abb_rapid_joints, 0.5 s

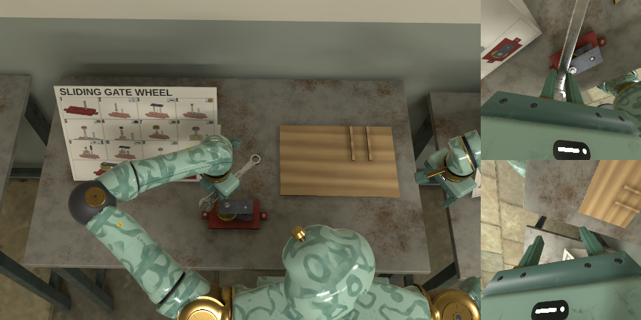R joints 113 69 -83 124 -121 128 71, 396 -302 1055, 1 1 -100, 86 51 1, 70. L joints -48 130 56 121 128 -86 44, 427 228 971, 0 0 -100, -70 -71 0, 19. Torso joints 278. Base. Camera -102 165 2222, 44 1 -90, 1 -100 0
T_ROB_R: MoveAbsJ [113.1,68.5,-83.3,123.7,-121.2,128.1,70.9], vmax, fine, tool0;
T_ROB_R: g_MoveTo 70.4;
T_ROB_L: MoveAbsJ [-48.2,130.2,56.1,121.3,128.3,-86.4,44.2], vmax, fine, tool0;
T_ROB_L: g_MoveTo 19.0;
Set_torso [277.7];
Set_base [0.0,0.0,0.0];

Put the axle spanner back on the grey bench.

T_ROB_R: MoveAbsJ [113.2,68.3,-83.3,123.8,-121.3,128.2,71.1], vmax, fine, tool0;
T_ROB_L: MoveAbsJ [-48.1,129.8,56.1,121.5,128.1,-86.4,44.1], vmax, fine, tool0;
T_ROB_L: g_MoveTo 0.0;
Set_base [-6.6,-15.8,-7.4];
